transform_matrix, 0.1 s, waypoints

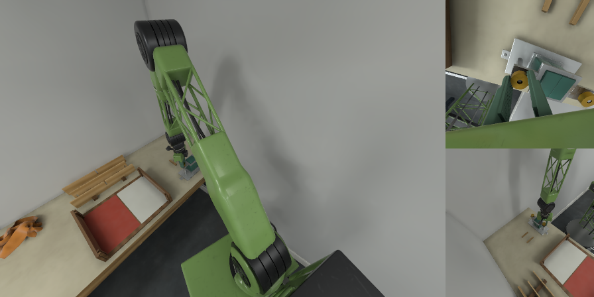R 719 50 106, 0 0 -100, 83 -55 0, 27. Camera 12 154 882, 63 -36 -69, -50 -87 0
matrix: 0.554 0.832 0.001 0.719 0.832 -0.554 -0.001 0.050 0.000 0.002 -1.000 0.106; gripper: 0.027

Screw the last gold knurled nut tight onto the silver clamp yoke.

matrix: 0.808 0.589 0.001 0.719 0.589 -0.808 -0.002 0.051 0.000 0.002 -1.000 0.107; gripper: 0.017
